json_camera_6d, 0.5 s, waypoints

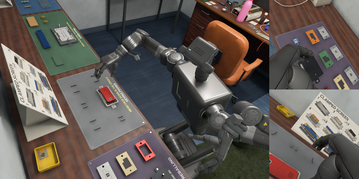R -162 -76 1082, -38 78 50, -70 11 -70, 84, tips 15 -3 124, 23 96 126, 7 96 125, -10 40 66, -22 39 59. L 214 227 704, -83 27 48, -14 -95 28, 96, tips 15 12 123, 21 -106 124, 4 -106 125, -13 -107 122, -28 -104 102. Base. Camera 1746, 11 -68 -73
{"right": {"position": [-0.162, -0.076, 1.082], "rotation": [0.602, 0.616, -0.508, -0.704, 0.109, -0.702], "gripper": 0.084, "thumb": [0.015, -0.003, 0.124], "index": [0.023, 0.096, 0.126], "middle": [0.007, 0.096, 0.125], "ring": [-0.010, 0.040, 0.066], "little": [-0.022, 0.039, 0.059]}, "left": {"position": [0.214, 0.227, 0.704], "rotation": [-0.533, -0.162, -0.831, -0.145, -0.950, 0.278], "gripper": 0.096, "thumb": [0.015, 0.012, 0.123], "index": [0.021, -0.106, 0.124], "middle": [0.004, -0.106, 0.125], "ring": [-0.013, -0.107, 0.122], "little": [-0.028, -0.104, 0.102]}, "base": [0.000, 0.000, 0.000]}

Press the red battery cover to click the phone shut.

{"right": {"position": [-0.193, -0.117, 1.083], "rotation": [0.664, 0.585, -0.465, -0.497, -0.119, -0.860], "gripper": 0.084, "thumb": [0.015, -0.003, 0.125], "index": [0.023, 0.096, 0.126], "middle": [0.007, 0.096, 0.126], "ring": [-0.010, 0.041, 0.065], "little": [-0.021, 0.039, 0.059]}, "left": {"position": [0.214, 0.227, 0.704], "rotation": [-0.531, -0.161, -0.832, -0.145, -0.950, 0.277], "gripper": 0.096, "thumb": [0.015, 0.012, 0.123], "index": [0.021, -0.106, 0.124], "middle": [0.004, -0.106, 0.125], "ring": [-0.013, -0.107, 0.122], "little": [-0.028, -0.104, 0.102]}, "base": [0.000, 0.000, 0.000]}
